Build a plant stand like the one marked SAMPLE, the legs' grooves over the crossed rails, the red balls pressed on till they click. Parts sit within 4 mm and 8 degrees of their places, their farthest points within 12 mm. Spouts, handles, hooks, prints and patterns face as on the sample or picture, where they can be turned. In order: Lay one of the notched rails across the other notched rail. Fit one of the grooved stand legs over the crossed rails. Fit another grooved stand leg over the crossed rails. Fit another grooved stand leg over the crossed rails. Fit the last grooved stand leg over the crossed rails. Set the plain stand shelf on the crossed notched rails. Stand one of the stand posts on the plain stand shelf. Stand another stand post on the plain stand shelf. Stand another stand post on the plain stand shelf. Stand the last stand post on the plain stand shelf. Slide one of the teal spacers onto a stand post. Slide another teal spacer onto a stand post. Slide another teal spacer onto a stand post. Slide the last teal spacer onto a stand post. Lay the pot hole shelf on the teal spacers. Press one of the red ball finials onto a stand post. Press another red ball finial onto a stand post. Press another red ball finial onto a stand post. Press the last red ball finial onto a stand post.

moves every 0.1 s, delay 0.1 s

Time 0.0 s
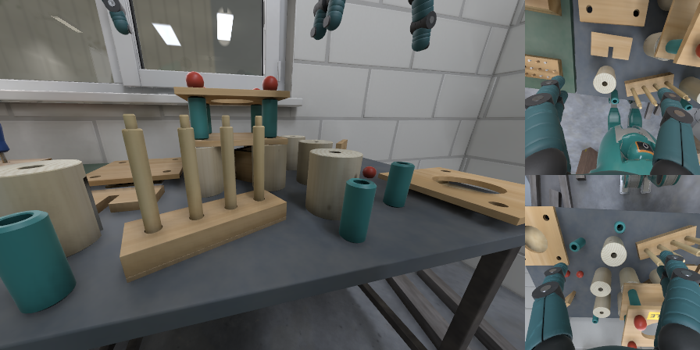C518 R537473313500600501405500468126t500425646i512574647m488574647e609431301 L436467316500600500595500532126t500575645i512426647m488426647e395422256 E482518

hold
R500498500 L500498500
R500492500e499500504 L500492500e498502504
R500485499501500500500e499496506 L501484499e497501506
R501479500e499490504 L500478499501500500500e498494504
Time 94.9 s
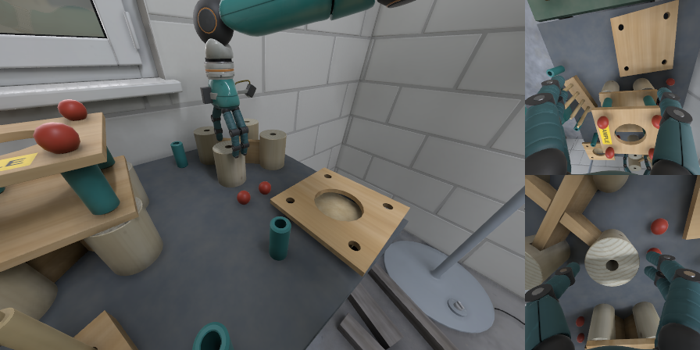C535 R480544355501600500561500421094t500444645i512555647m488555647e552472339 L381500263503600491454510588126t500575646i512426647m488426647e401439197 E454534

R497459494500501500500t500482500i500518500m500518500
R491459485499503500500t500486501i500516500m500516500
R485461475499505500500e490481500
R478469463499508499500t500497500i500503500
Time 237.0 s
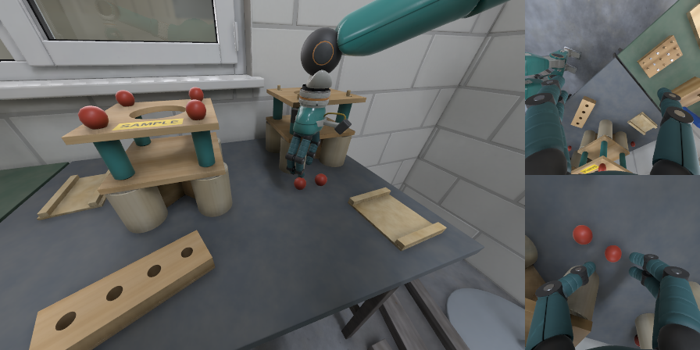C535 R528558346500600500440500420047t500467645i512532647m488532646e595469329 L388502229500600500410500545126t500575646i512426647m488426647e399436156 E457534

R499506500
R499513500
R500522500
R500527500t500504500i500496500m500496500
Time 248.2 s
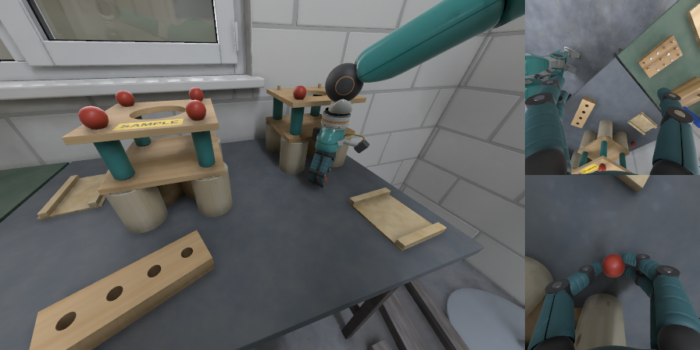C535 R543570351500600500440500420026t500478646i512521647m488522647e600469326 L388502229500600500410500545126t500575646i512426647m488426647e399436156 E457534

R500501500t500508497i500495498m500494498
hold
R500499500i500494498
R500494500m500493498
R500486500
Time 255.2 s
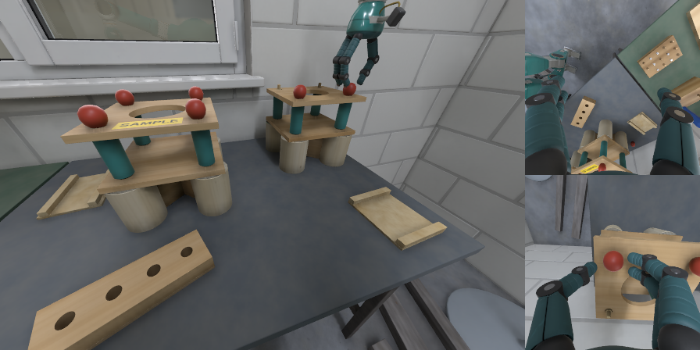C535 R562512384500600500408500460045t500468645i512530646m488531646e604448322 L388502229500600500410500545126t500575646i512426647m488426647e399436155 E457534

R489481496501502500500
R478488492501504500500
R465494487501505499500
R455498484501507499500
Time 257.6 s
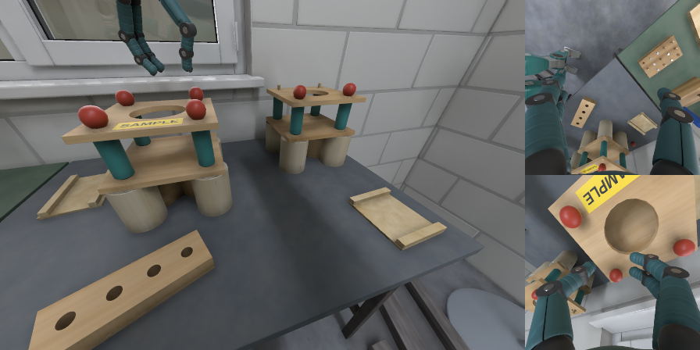C535 R459502346507599514402504517048t500467645i512532647m488532646e529459331 L388502229500600500410500545126t500575646i512426647m488426647e399436156 E457534

hold
B507502500
B519506500
B533510501
B545513501
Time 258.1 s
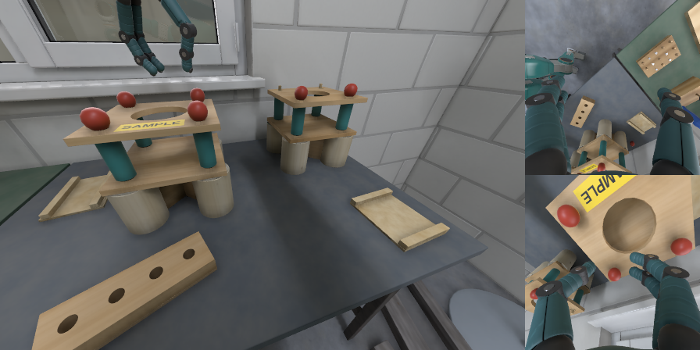C534 R459502346506599515401503517048t500467645i512532647m488532646e527459332 L388502229499600500410499544126t500575646i512426647m488426647e398436156 E457534

B554515501
B558517501
R500499500 B559517501
B555516501
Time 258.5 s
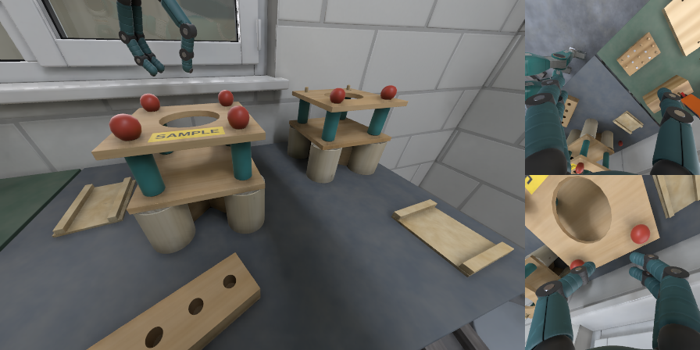C535 R459502346506599514402504517048t500467645i512532647m488532646e529459331 L388502229500600500410500545126t500575646i512426647m488426647e399436155 E457534

B550515501
B541512501
B529508500
B515504500
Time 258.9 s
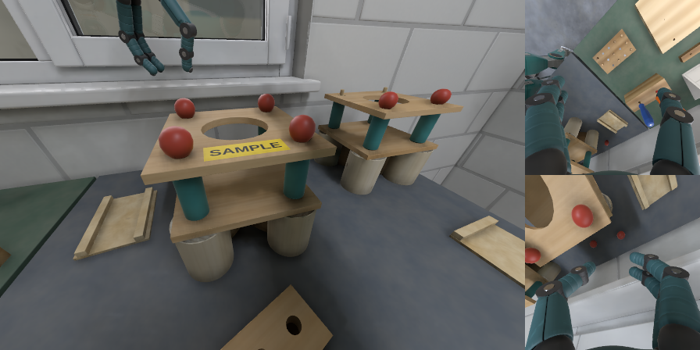C535 R459503346507599514402504517048t500467645i512532647m488532646e529459331 L388502229500600500410500545126t500575646i512426647m488426647e400436155 E457534

hold
hold
hold
hold
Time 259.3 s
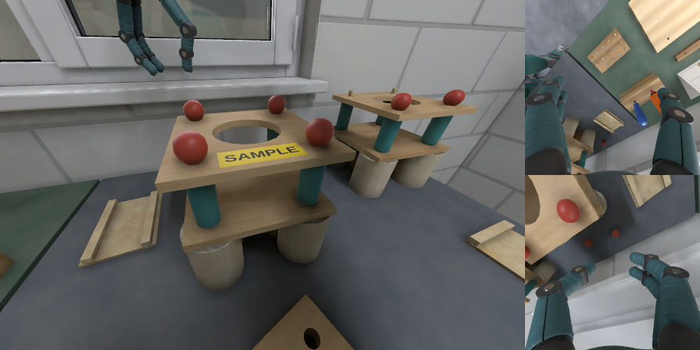C535 R459502346506599514402504517048t500467645i512532647m488532646e528459331 L388502229500600500410500545126t500575646i512426647m488426647e399436156 E457534

hold
hold
hold
hold
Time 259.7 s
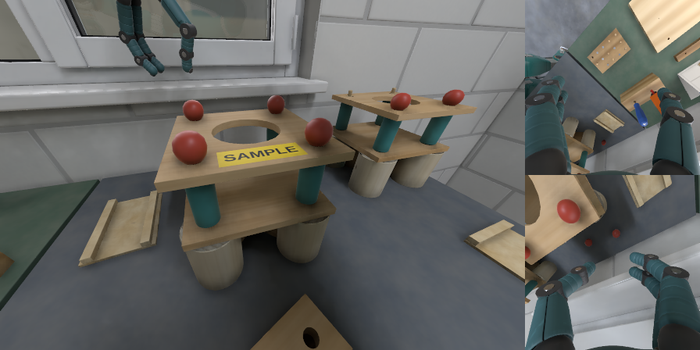C535 R459503346507599514402504517048t500467645i512532647m488532646e529459331 L388502229500600500410500545126t500575646i512426647m488426647e399436156 E457534

hold
hold
R500506501
R500513501500501500500
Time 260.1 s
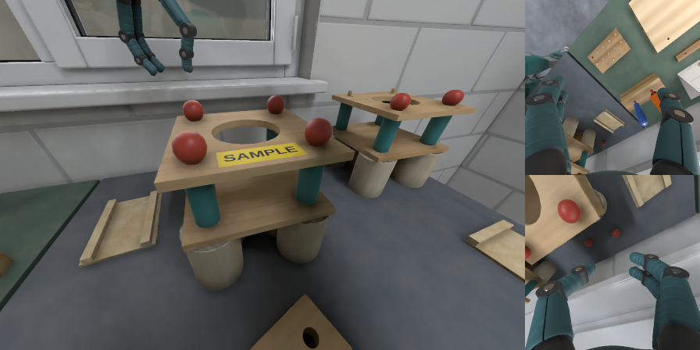C535 R459502346506599514402504517048t500467645i512532647m488532646e529459331 L388502229500600500410500545126t500575646i512426647m488426647e399436156 E457534

R499523502
R498531503501502501500
R498539504
R498541504500502501500
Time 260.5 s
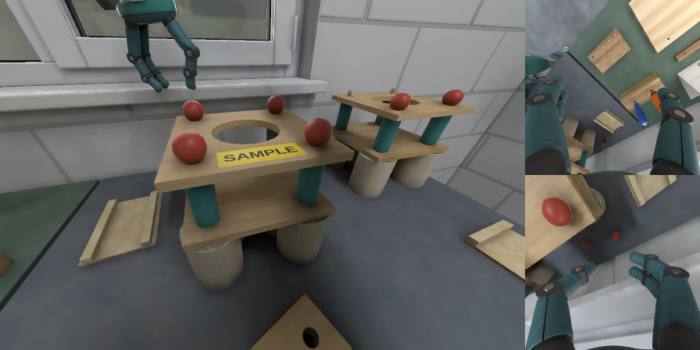C535 R458512347506599515402503519048t500467645i512532647m488532646e529464332 L388502229500600500410500545126t500575646i512426647m488426647e399436156 E457534

R499543505500503501500
R499543506500503502500
R500543506500503502500
R501542507500502501500
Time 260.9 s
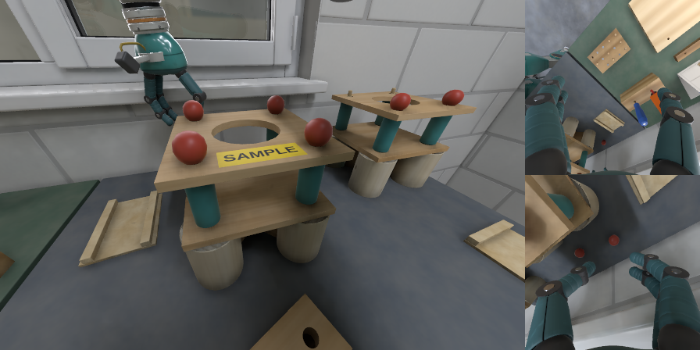C535 R458530349505599514403502522048t500467645i512532647m488532646e529473331 L388502229500600500410500545126t500575646i512426647m488426647e399436156 E457534

R502542508500502501500e500517497
R503541508500503501500
R504538508499503501500
R504535508499502501500
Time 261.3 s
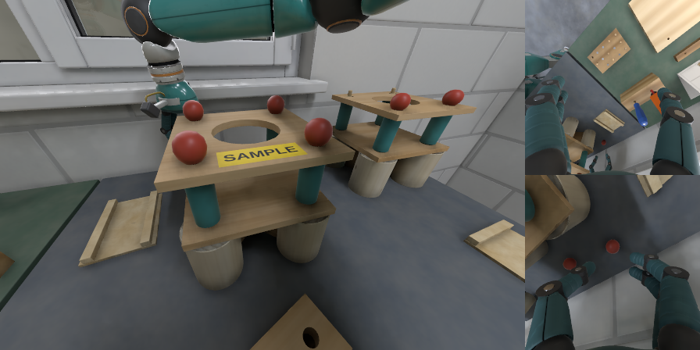C535 R458548352504599514403501526048t500467645i512532647m488532646e529482330 L388502229500600500410500545126t500575646i512426647m488426647e399436156 E457534

R503525507
R501517504500501501500
R501508502
hold
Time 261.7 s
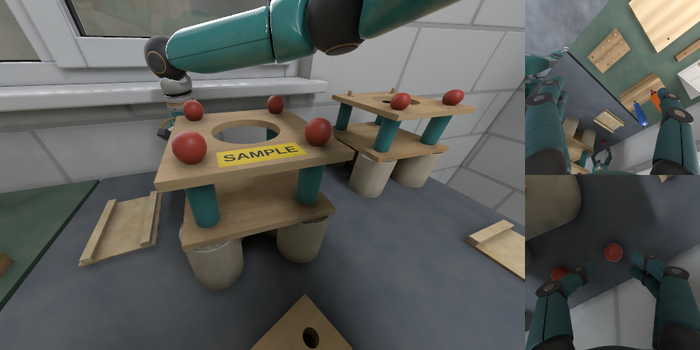C535 R459560355504599513404500528048t500467645i512532647m488532646e529487328 L388502229500600500410500545126t500575646i512426647m488426647e399436156 E457534

R500499501500500500500
hold
hold
hold
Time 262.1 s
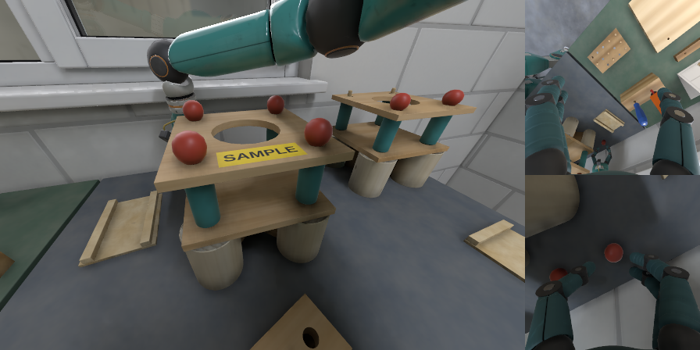C535 R460560355504599512404500529048t500467645i512532647m488532646e529488328 L388502229500600500410500545126t500575646i512426647m488426647e399436156 E457534

R499504500
R499510500
R500516500
R500519500t500504500i500495500m500496500
R500517500t500512500i500488500m500488500
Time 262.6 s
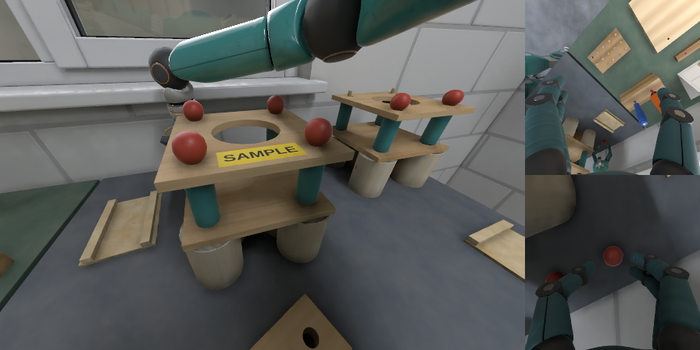C535 R459564355504599512404500529048t500467645i512532647m488532646e527490326 L388502229500600500410500545126t500575646i512426647m488426647e399436156 E457534

R500513500i500488500
R500506500t500511500i500493500m500489500
Rt500503499i500496499m500498499
Rt500505498i500495498m500497499
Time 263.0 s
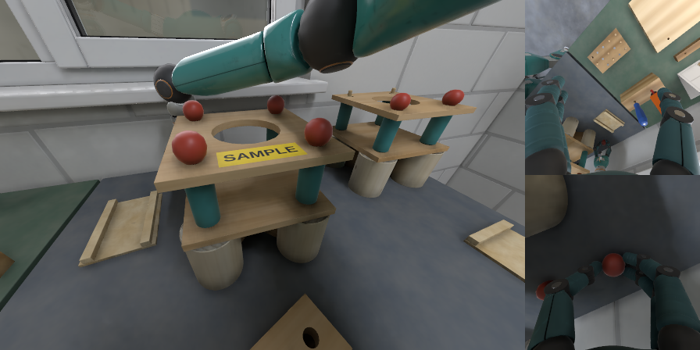C535 R459570355504599512404500528027t500477646i512522647m488522647e526492325 L388502229500600500410500545126t500575646i512426647m488426647e399436156 E457534

Rt500507497i500493497m500495498
hold
R500499500t500508497i500493498m500494498
R500494500t500508498
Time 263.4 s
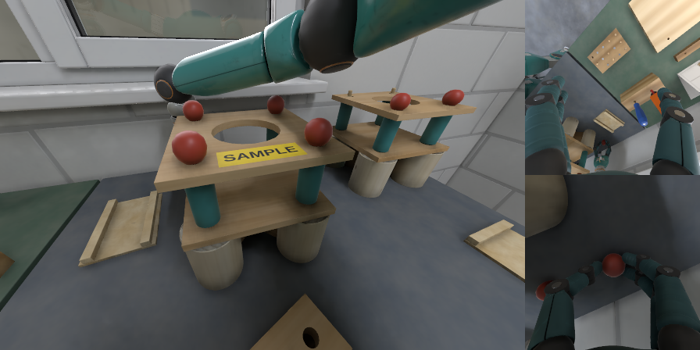C535 R459570355504599512404500529026t500478645i512521646m488521646e526492325 L388502229500600500410500545126t500575646i512426647m488426647e399436156 E457534

R499486500m500495499
R498475498
R497466495499500499500
R497459492498500499500e502478507
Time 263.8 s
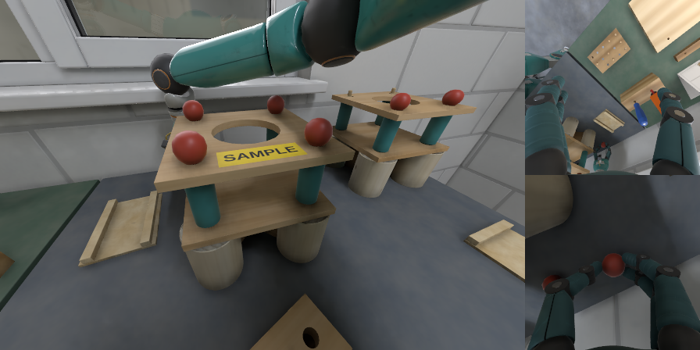C535 R459564355503599513404500528026t500478645i512521646m488521646e528490326 L388502229500600500410500545126t500575646i512426647m488426647e399436156 E457534

R498456490498499499500e503476508
R505455492498499499500e508477509
R512458495498499499500
R523464502
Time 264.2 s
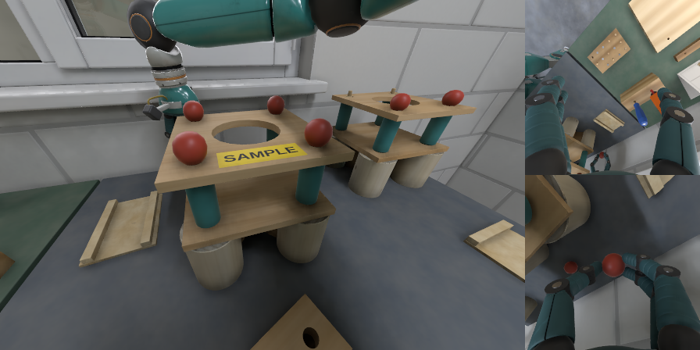C535 R459546351505599510404502528026t500478645i512521646m488521646e530481330 L388502229500600500410500545126t500575646i512426647m488426647e399436156 E457534

R533472506499499500500
R540480510
R543484513
R543487513
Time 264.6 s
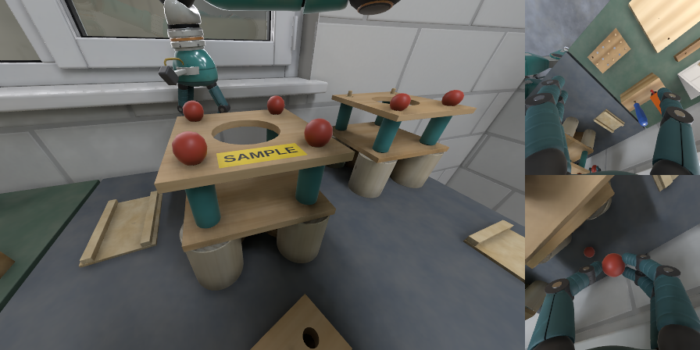C535 R472533353504599509404502527026t500478645i512521646m488521646e544474335 L388502229500600500410500545126t500575646i512426647m488426647e399436156 E457534

R542488512500499500500
R543487513
R544488513500500500500e541485499
R544488513
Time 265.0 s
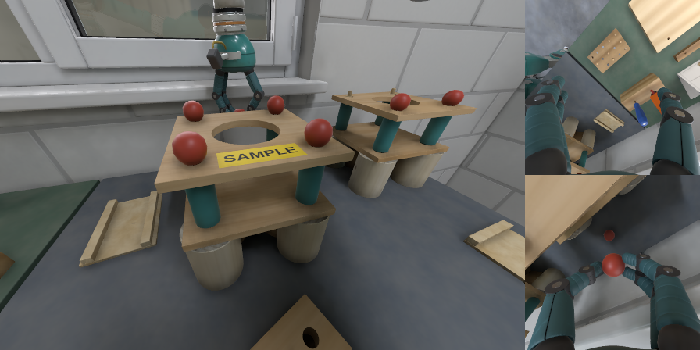C535 R491527359504599509403501526026t500478645i512521646m488521646e562470337 L388502229500600500410500545126t500575646i512426647m488426647e399436156 E457534

R543488513500501500500
R543488513
R543488513501500500500
R543488513
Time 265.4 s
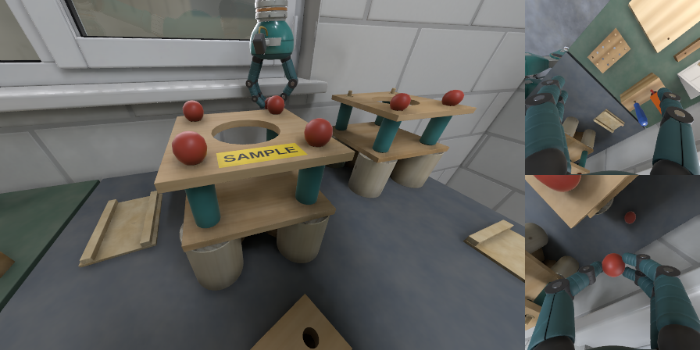C535 R509522365503599510404501527026t500478645i512521646m488521646e579464335 L388502229500600500410500545126t500575646i512426647m488426647e399436156 E457534

R542488512500501500500
R543488513
R543488513
R544488513501501500500
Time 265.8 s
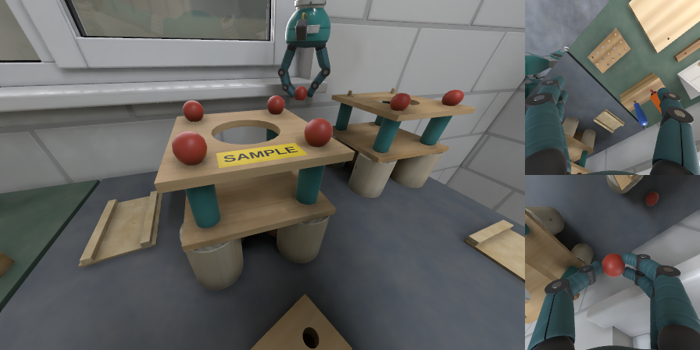C535 R528517371503599510404500527026t500478645i512521646m488521646e593457329 L388502229500600500410500545126t500575646i512426647m488426647e399436156 E457534

R543489513
R542489513
R542489513
R539490512
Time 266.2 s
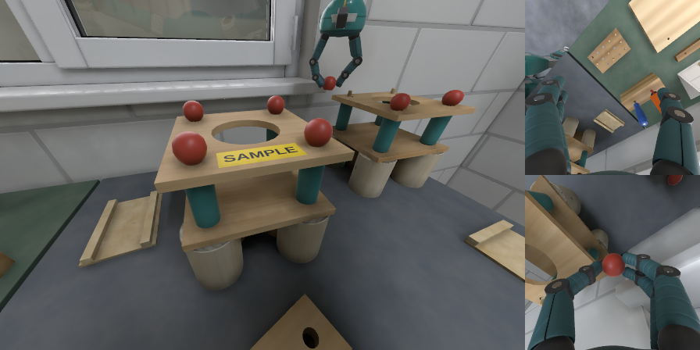C535 R547512377503599511404500528026t500478645i512521646m488521646e603449323 L388502229500600500410500545126t500575646i512426647m488426647e399436156 E457534

R533492511501501499500
R523497507
R513502504
R505503502
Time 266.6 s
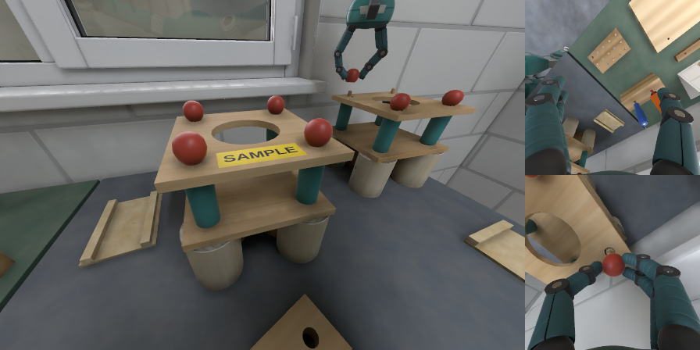C535 R561509381504599512404500529026t500478645i512521646m488521646e608444318 L388502229500600500410500545126t500575646i512426647m488426647e399436156 E457534

hold
hold
hold
hold
R500504500
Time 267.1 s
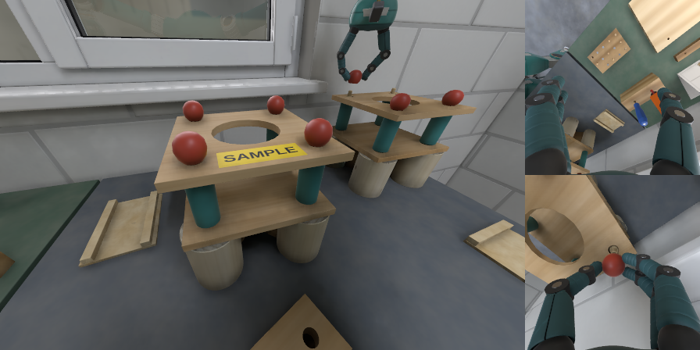C535 R563510382504599512404501529026t500478645i512521646m488521646e608444317 L388502229500600500410500545126t500575646i512426647m488426647e399436156 E457534

R499509500
R500512500
R500513501
R500511500
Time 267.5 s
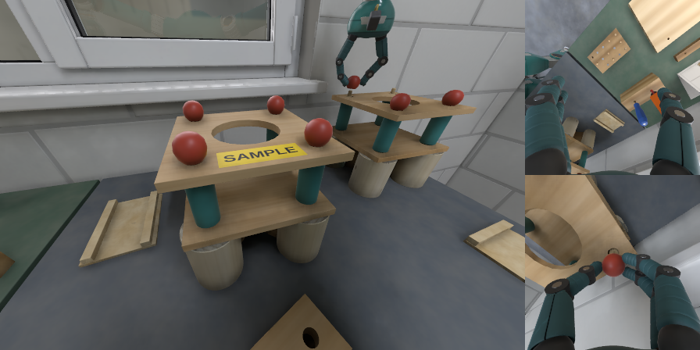C535 R563513382504599512404501529026t500478645i512521646m488521646e608445318 L388502229500600500410500545126t500575646i512426647m488426647e399436156 E457534

R499509500
R500505500
hold
hold
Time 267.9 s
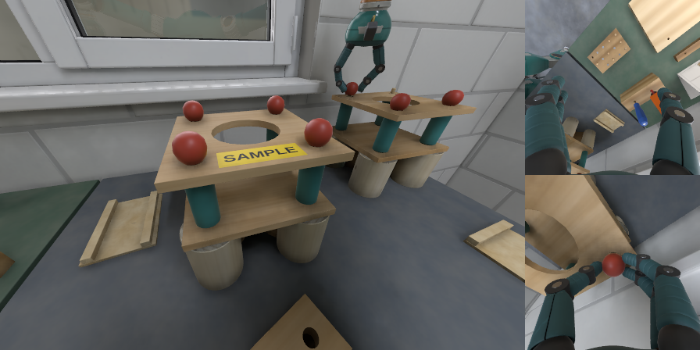C535 R562517382504599512404501529026t500478645i512521646m488521646e607446318 L388502229500600500410500545126t500575646i512426647m488426647e399436156 E457534

Rt500506498i500496499
Rt500502500i500498500m500498500
Rt500499500i500501500m500501500
Rt500498500i500502500m500502500
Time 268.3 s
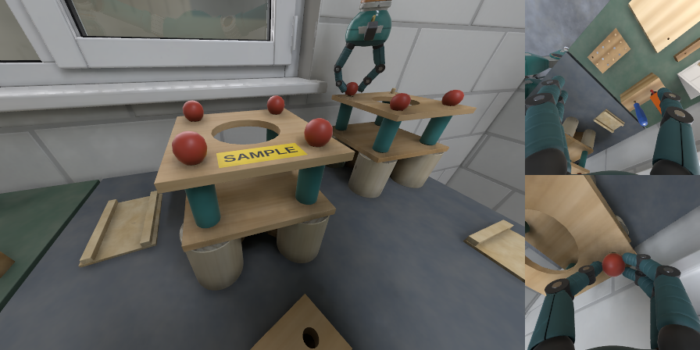C535 R562517382504599512404501529027t500478646i512522647m488522646e608446318 L388502229500600500410500545126t500575646i512426647m488426647e399436156 E457534

Rt500497500i500503500m500504500
R500500500499500500500t500496500i500504500m500505500
R500499501493500502500t500493500i500506500m500506500
R499498501488500504500t500505500i500495500m500496500
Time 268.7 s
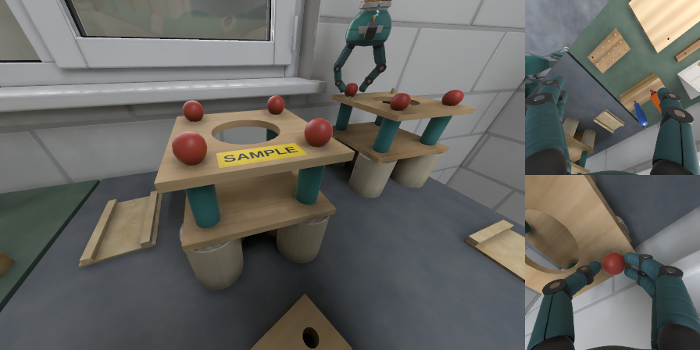C535 R562516382504599510404501529035t500474646i512525647m488526646e607446318 L388502229500600500410500545126t500575646i512426647m488426647e399436156 E457534

R499498501491500503500t500505500i500495500m500495500
Rm500490500
Rt500505500i500495500m500495500
Rt500505500i500495500m500495500
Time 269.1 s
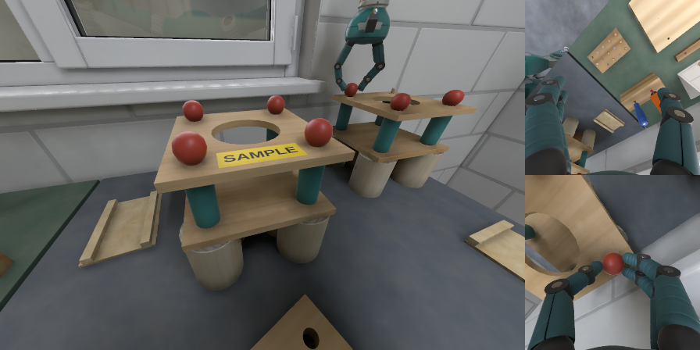C535 R562516382501600500404501529027t500477646i512522647m488520647e605449321 L388502229500600500410500545126t500575646i512426647m488426647e399436156 E457534

R500503500t500513495i500490497m500492497
R500507500t500524489i500482493m500482493
R500509500t500527486i500480491m500480491
R500510500t500527486i500478491m500479491
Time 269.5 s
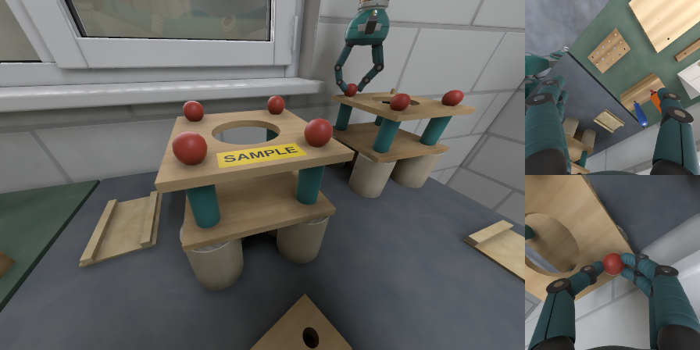C535 R562516382501600500404500529021t500480645i512519646m488519646e605450321 L388502229500600500410500545126t500575646i512426647m488426647e399436156 E457534

R501510500t500526488i500479492m500480493
R501511499499500500500t500527487i500478491m500481493
R501512499t500528486i500477491m500479492
hold
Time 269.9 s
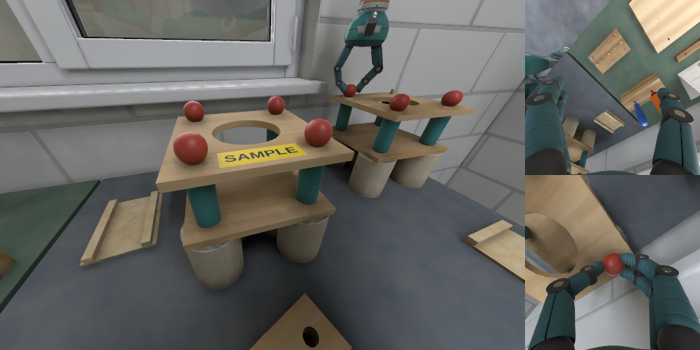C535 R562517383499600501404499530021t500481644i512519646m488518645e605450321 L388503229500600500410500545126t500575646i512426647m488426647e399436156 E457534

hold
R501508500t500523490i500481493m500483494
R501504499t500516494i500487496m500489497
R501502499t500506498i500495499m500496499
R501501500t500499500i500501500m500501500
R500501500t500498500i500502500m500502500
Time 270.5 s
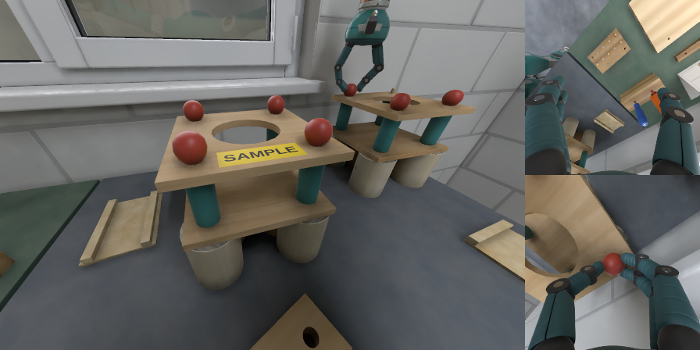C535 R562516382500600500404500529022t500480645i512520647m488518645e605449321 L388502229500600500410500545126t500575646i512426647m488426647e399436156 E457534

Rt500498500i500503500m500503500
Rt500497500i500504500m500504500
R500500500t500489500i500510500m500512501
R500494500t500489500
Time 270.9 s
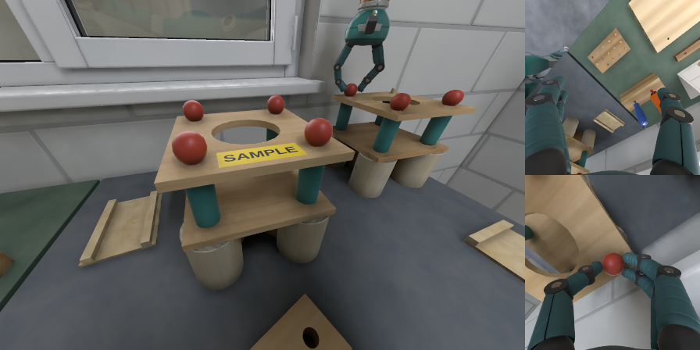C535 R562516382500600500404500529028t500477645i512523647m488521645e605449321 L388502229500600500410500545126t500575646i512426647m488426647e399436156 E457534

R500488500t500493500m500508501
R497484498501502500500
R494486494501505500500
R487494487501509500500
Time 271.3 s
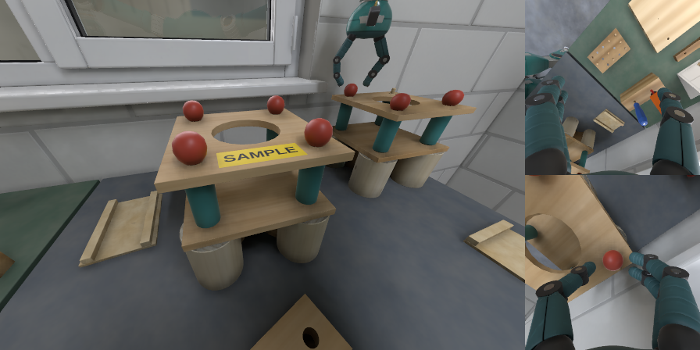C535 R562512382500600500405500530047t500467645i512532647m488531646e605448321 L388502229500600500410500545126t500575646i512426647m488426647e399436156 E457534

R479505480501514500500
R472513475501519500500
R467517472501523499500
R463522474501526499500e491509509
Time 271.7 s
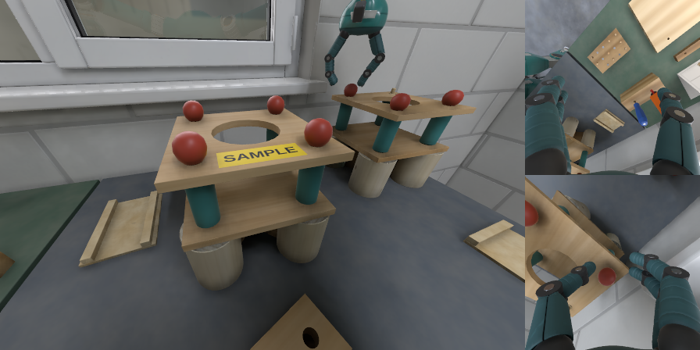C535 R553513374500600502413499549047t500467645i512532647m488532647e606447320 L388502229500600500410500545126t500575646i512426647m488426647e399436156 E457534

R461526479501527500500e485514513
R460530486501527501500e480520517
R460532493502527501500
R462534500502526501500
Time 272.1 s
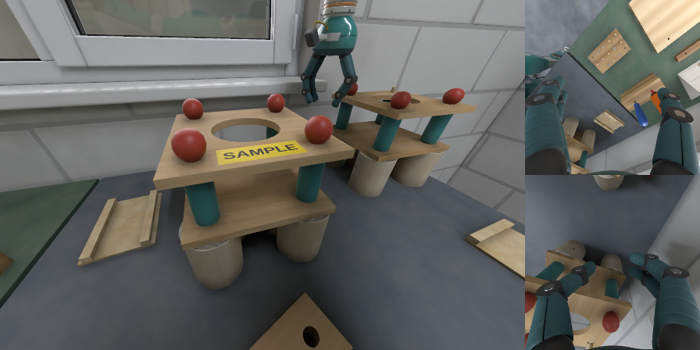C535 R537523365502600503437499578047t500467645i512532647m488532647e600452325 L388502229500600500410500545126t500575646i512426647m488426647e399436156 E457534

R464538504501525500500
R464537508501524501500
R464536509501524501500
R465536505502524500500
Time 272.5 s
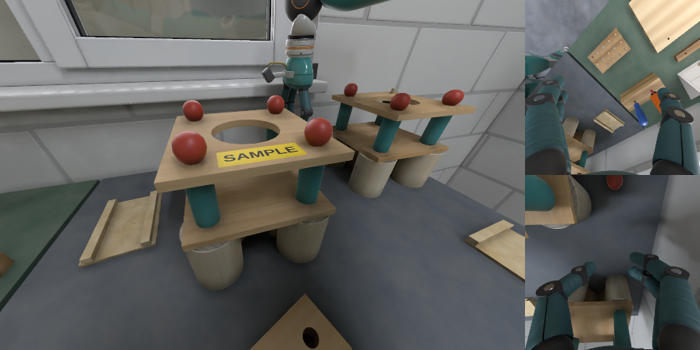C535 R520539366503600505470497595047t500467645i512532647m488532647e586466332 L388502229500600500410500545126t500575646i512426647m488426647e399436156 E457534

R463536502502525500500
R466533498502524500500
R470528494502522500500
R474522491501522501500
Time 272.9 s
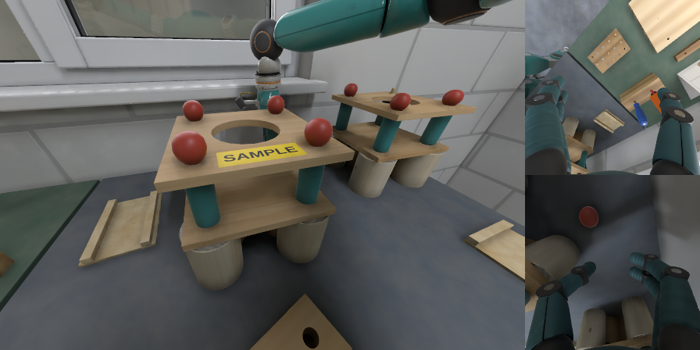C535 R505554366505600505506495600047t500467645i512532647m488532647e570479335 L388502229500600500410500545126t500575646i512426647m488426647e399436156 E457534

R477516489500522503500
R481510488499521504500
R484506487498519504500
R489502489497515503500e496502500
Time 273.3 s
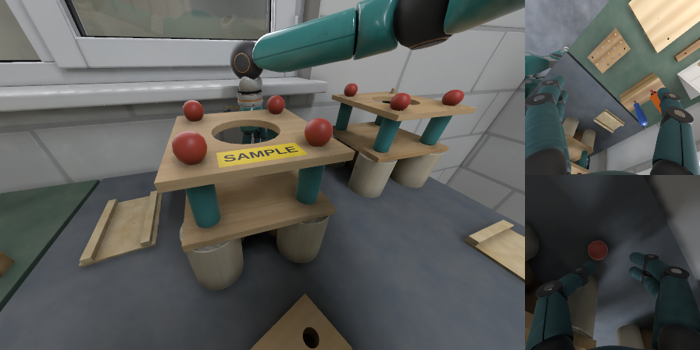C535 R495561362503600504538495592047t500467645i512532647m488532647e562486334 L388502229500600500410500545126t500575646i512426647m488426647e399436156 E457534

R493500492498510503500
R496500496499505502500
hold
R500500500
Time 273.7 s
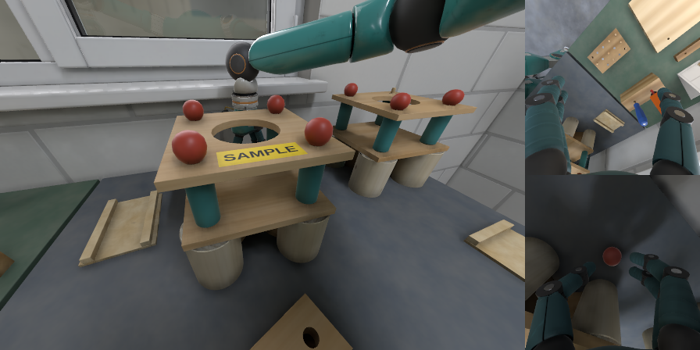C535 R491562358500600500552500585047t500467645i512532647m488532647e561486334 L388502229500600500410500545126t500575646i512426647m488426647e399436156 E457534

hold
hold
R500504500
R500509500
R500515499
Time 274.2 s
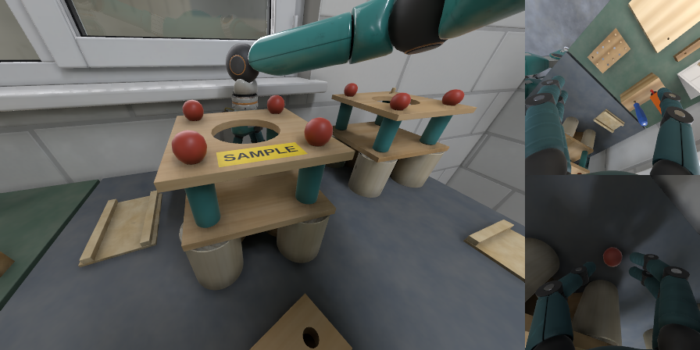C535 R491563358500600500552500585047t500467645i512532647m488532647e561487334 L388502229500600500410500545126t500575646i512426647m488426647e399436156 E457534

R499517499t500504500i500496500m500496500
R500515500t500511500i500488500m500488500
R500511500t500511500i500488500m500488500
R500506500i500492500m500492500
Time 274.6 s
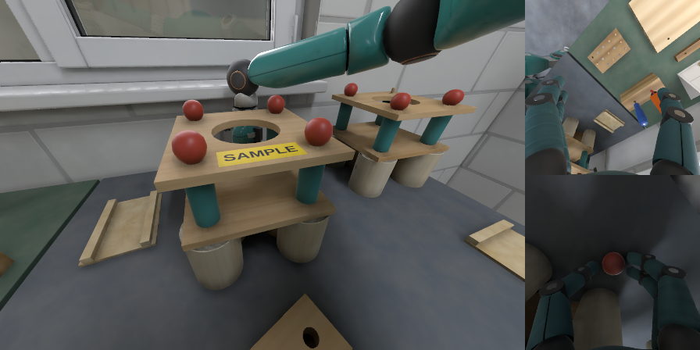C535 R491569358500600500552500585035t500474645i512526647m488525647e560490333 L388502229500600500410500545126t500575646i512426647m488426647e399436156 E457534

Rt500503499i500497499m500497499
Rt500506498i500495498m500496498
Rt500508497i500494498m500495498
hold
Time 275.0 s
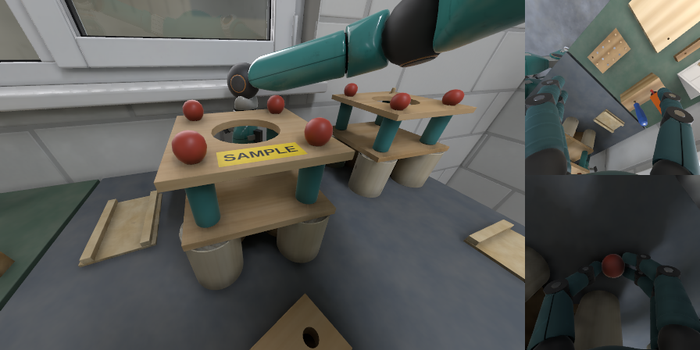C535 R491570358500600500552500585026t500477645i512521646m488520646e559491333 L388502229500600500410500545126t500575646i512426647m488426647e399436156 E457534

R500499500t500508498i500494498m500495499
R500493501
R500487501500498499500
R501485503501493499500
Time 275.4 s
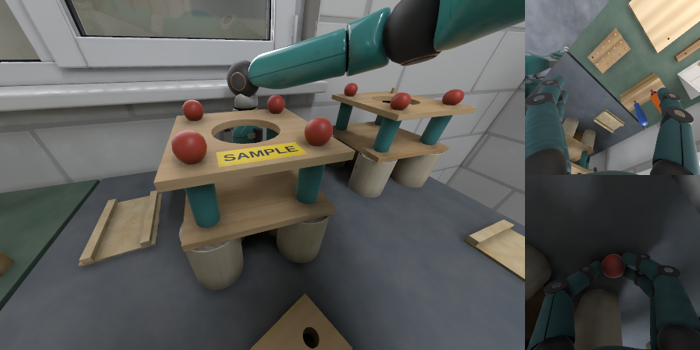C535 R491568358500600500552500585025t500478645i512521646m488520646e560490333 L388502229500600500410500545126t500575646i512426647m488426647e399436156 E457534

R503486505502488499500
R505486508503483499500
R508486510504479499500
R515483511503479499500
